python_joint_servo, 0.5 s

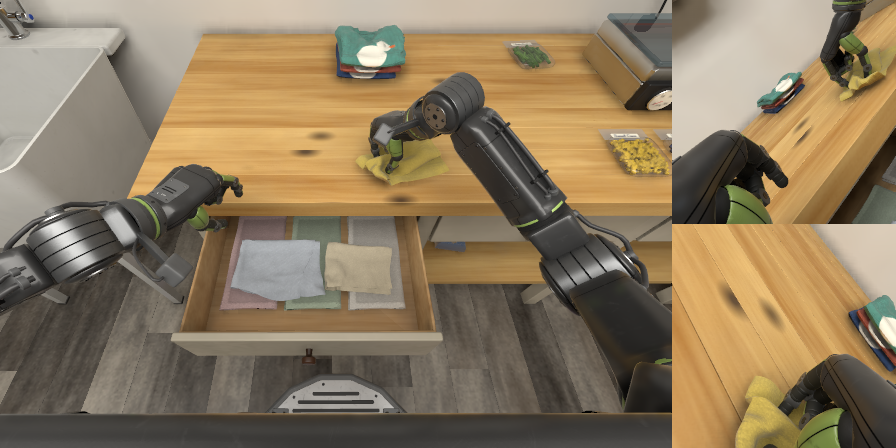R joints 48 24 -40 94 41 -79 12, 570 -98 857, 0 0 -100, 86 50 0, 15, tips 15 26 124, 16 68 125, 6 44 72, -10 40 64, -22 39 58. L joints 15 69 -31 140 26 -45 44, 420 180 900, 37 -20 -91, -80 42 -42, 26, tips 15 -18 124, 15 -75 125, 6 -43 74, -10 -40 66, -21 -39 60. Torso joints 370. Base. Head 0 56. Camera 104 0 1327, 55 0 -83, 0 -100 0
right.servo_j([0.836, 0.418, -0.701, 1.637, 0.722, -1.380, 0.201])
right.gripper.move(0.015)
right.move_thumb(0.015, 0.026, 0.124)
right.move_index(0.016, 0.068, 0.125)
right.move_middle(0.006, 0.044, 0.072)
right.move_ring(-0.010, 0.040, 0.064)
right.move_little(-0.022, 0.039, 0.058)
left.servo_j([0.255, 1.198, -0.544, 2.449, 0.458, -0.778, 0.775])
left.gripper.move(0.026)
left.move_thumb(0.015, -0.018, 0.124)
left.move_index(0.015, -0.075, 0.125)
left.move_middle(0.006, -0.043, 0.074)
left.move_ring(-0.010, -0.040, 0.066)
left.move_little(-0.021, -0.039, 0.060)
torso.move(0.370)
base.move(0.000, 0.000, 0.000)
head.move(-0.001, 0.977)

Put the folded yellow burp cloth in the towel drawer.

right.servo_j([0.848, 0.412, -0.709, 1.603, 0.788, -1.356, 0.098])
right.move_thumb(0.015, 0.026, 0.125)
right.move_index(0.016, 0.069, 0.125)
right.move_ring(-0.010, 0.041, 0.064)
right.move_little(-0.021, 0.040, 0.058)
left.servo_j([0.255, 1.198, -0.545, 2.448, 0.459, -0.778, 0.774])
left.move_thumb(0.015, -0.019, 0.124)
left.move_ring(-0.010, -0.040, 0.065)
head.move(0.000, 0.977)
